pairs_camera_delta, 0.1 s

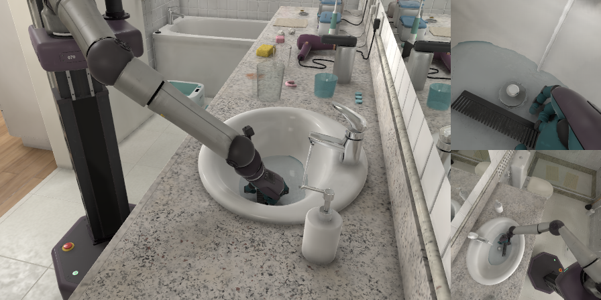R 109 131 1077, -18 58 79, 98 16 10, 29, tips 16 16 107, 16 78 107, 7 43 74, -10 40 66, -21 39 59. Camera 1425, -1 -84 -54

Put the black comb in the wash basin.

position x=-4 y=-16 z=-19 grip=+1 thumb thumb_x=+0 thumb_y=+0 thumb_z=+0 index index_x=+0 index_y=+0 index_z=+0 middle middle_x=+0 middle_y=+0 middle_z=+0 ring ring_x=+0 ring_y=+0 ring_z=+0 little little_x=+0 little_y=+0 little_z=+0
